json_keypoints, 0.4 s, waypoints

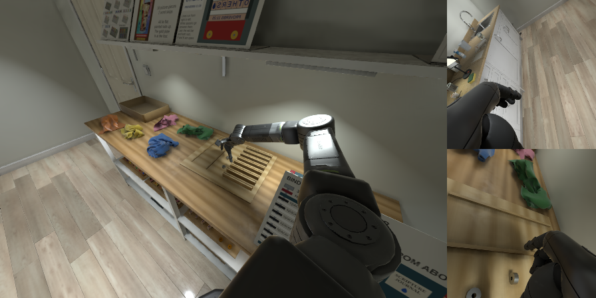R 521 -521 58, 0 -2 -100, 96 -29 1, 72, tips 15 -12 123, 16 106 124, 7 43 74, -10 40 66, -21 39 60. L 276 381 344, 0 0 -100, -87 -50 0, 96, tips 15 12 123, 21 -106 124, 4 -106 125, -13 -107 122, -28 -104 102. Base. Head -43 39. Camera 54 -59 621, 57 -53 -62, -68 -73 0
{"right": {"points": [520.9, -518.2, 177.8, 476.9, -507.6, 57.6, 564.7, -533.9, 58.1], "thumb": [15.2, -12.0, 123.0], "index": [15.6, 106.0, 123.6], "middle": [6.5, 43.3, 74.2], "ring": [-9.9, 40.1, 65.9], "little": [-21.1, 39.0, 59.6]}, "left": {"points": [275.7, 380.6, 463.8, 225.6, 351.7, 343.7, 326.0, 409.8, 343.9], "thumb": [15.1, 12.0, 123.1], "index": [21.1, -105.7, 124.2], "middle": [4.0, -106.2, 125.3], "ring": [-12.5, -106.9, 121.5], "little": [-28.1, -104.4, 102.2]}, "base": [0.0, 0.0, 0.000], "head": [-0.753, 0.673]}

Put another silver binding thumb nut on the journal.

{"right": {"points": [520.8, -520.8, 177.9, 476.8, -506.4, 58.0, 564.6, -534.3, 57.8], "thumb": [15.2, -12.7, 122.8], "index": [15.8, 105.8, 123.2], "middle": [6.5, 43.3, 74.3], "ring": [-9.9, 40.2, 65.8], "little": [-21.0, 39.4, 59.4]}, "left": {"points": [275.7, 380.8, 463.7, 225.8, 351.9, 343.5, 326.2, 410.0, 343.9]}, "base": [-0.1, 0.0, 0.000], "head": [-0.751, 0.672]}
